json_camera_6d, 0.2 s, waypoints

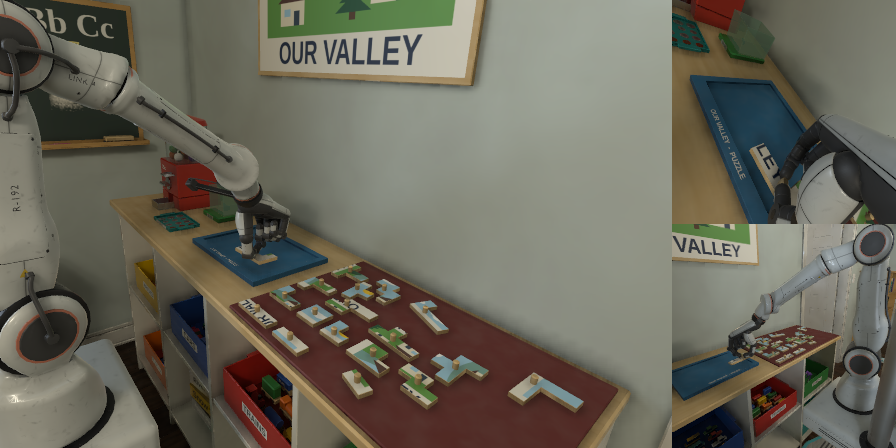R -203 80 1033, -6 94 34, 27 -31 91, 0, tips 25 50 154, 26 79 157, 9 64 89, -15 61 80, -31 60 72. Base. Camera 479, 5 -94 -33
{"arm": {"position": [-0.203, 0.080, 1.033], "rotation": [-0.962, -0.144, 0.233, 0.268, -0.314, 0.911], "gripper": 0.000, "thumb": [0.025, 0.050, 0.154], "index": [0.026, 0.079, 0.157], "middle": [0.009, 0.064, 0.089], "ring": [-0.015, 0.061, 0.080], "little": [-0.031, 0.060, 0.072]}, "base": [0.000, 0.000, 0.000]}

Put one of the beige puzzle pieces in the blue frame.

{"arm": {"position": [-0.204, 0.098, 1.040], "rotation": [-0.958, -0.149, 0.247, 0.283, -0.318, 0.905], "gripper": 0.001, "thumb": [0.025, 0.055, 0.152], "index": [0.027, 0.074, 0.154], "middle": [0.009, 0.064, 0.089], "ring": [-0.015, 0.062, 0.079], "little": [-0.031, 0.060, 0.072]}, "base": [0.000, 0.000, 0.000]}
